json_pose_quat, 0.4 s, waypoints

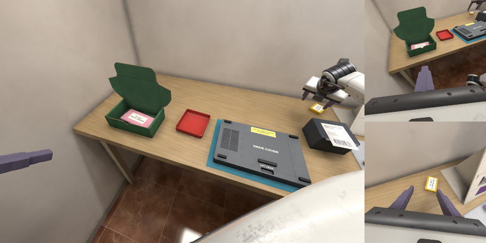R 403 -817 71, 20 -62 -76, -95 -31 0, 77. L 452 227 167, 46 -64 -62, -81 -59 0, 0. Base. Head -22 46. Camera 145 -30 488, 64 -26 -72, -37 -93 0
{"right": {"position": [0.403, -0.817, 0.071], "rotation": [0.205, 0.759, -0.550, 0.282], "gripper": 0.077}, "left": {"position": [0.452, 0.227, 0.167], "rotation": [0.198, 0.801, -0.409, 0.389], "gripper": 0.000}, "base": [0.000, 0.000, 0.000], "head": [-0.384, 0.802]}

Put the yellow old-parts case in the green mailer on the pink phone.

{"right": {"position": [0.391, -0.869, 0.064], "rotation": [0.222, 0.725, -0.593, 0.269]}, "left": {"position": [0.452, 0.228, 0.166]}, "head": [-0.381, 0.800]}
